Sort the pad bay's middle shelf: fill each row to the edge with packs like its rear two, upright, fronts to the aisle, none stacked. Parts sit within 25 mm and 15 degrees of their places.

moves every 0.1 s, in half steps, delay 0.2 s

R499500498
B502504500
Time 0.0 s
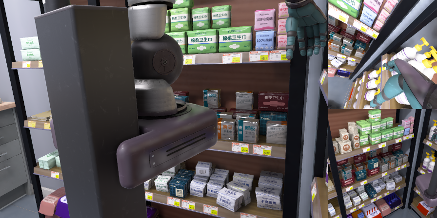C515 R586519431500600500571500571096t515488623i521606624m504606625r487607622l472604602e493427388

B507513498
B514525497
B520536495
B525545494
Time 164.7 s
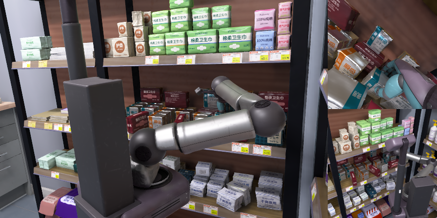C515 R560594548508597523534475591039t515518625i521572626m504572626r487571622l473573609e562561422

Rm500496499
R499490498r500497499l500498500
R499480498
R499468498t500508499i500496500
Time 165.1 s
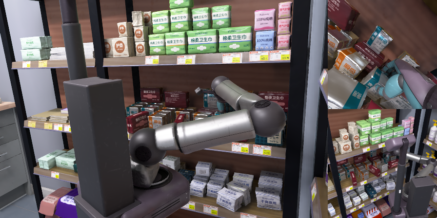C515 R560594548508597523534476591030t516524624i521568625m504569625r487567622l473568609e562560422

R499462498t500506499i500497500l500499500
R499462498t500504500r501497500l500499500
R499468498t499503500i500498500m500498500l500498500e498492504
R499478498t499503500
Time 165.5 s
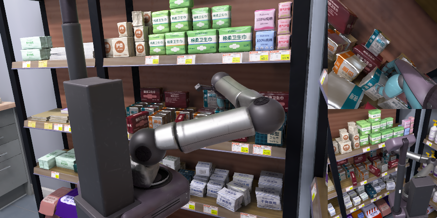C515 R560589548508597523534476591030t516524624i521568625m504569625r487566622l473566609e561558423

Rt499504499i500499500
Rt499504499r500497500l500499500
hold
Rt499504500
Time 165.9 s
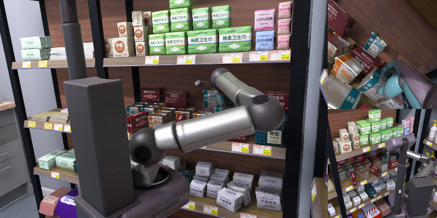C515 R560586548508597523534476591032t516521625i521568625m504568625r488564622l473565609e561557423

hold
Rt499504500m500499500
R495490497503500497500
R493480495505500496500l500499500
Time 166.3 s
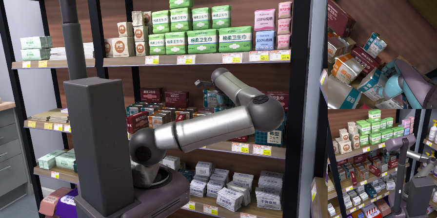C515 R560586548508597523534476591033t516520625i521568625m504568625r488563622l473564609e561557423

R488462489509502492500
R483444486514504488500e490480477
R470426481521506485500e485474471
R457414481526506481500e482470470
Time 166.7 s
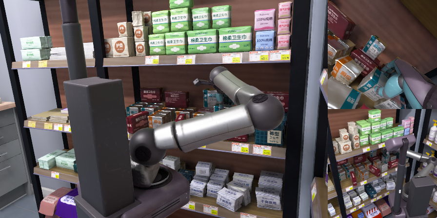C515 R559581547512595527534470589034t516520625i521568625m504568625r488563622l473564609e560555420

R443416486527506482500e482466479
R431424494524504485500e483466493
R416442504521502490500e488466513
R402456516516500494500e491462532
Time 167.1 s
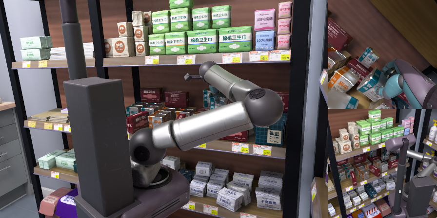C515 R551567545523589540533454583034t516520625i521568625m504568625r488563622l473564609e557550417

R388472526513498497500e492460555
R381484534508496501500e492458570
R378492539505494503500e490458583
R378498542504494505500e485456592
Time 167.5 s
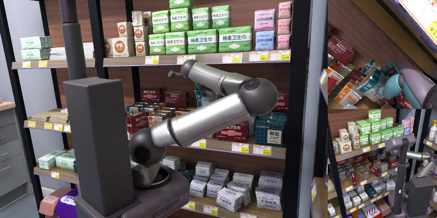C515 R533561549525585547531447579034t516520625i521568625m504568625r488563622l473564609e555543424

R378500542502494506500e479458598
R379500544502494506500e473458600
R380500545501492507500e464460602
R382500547501492507500e460462603
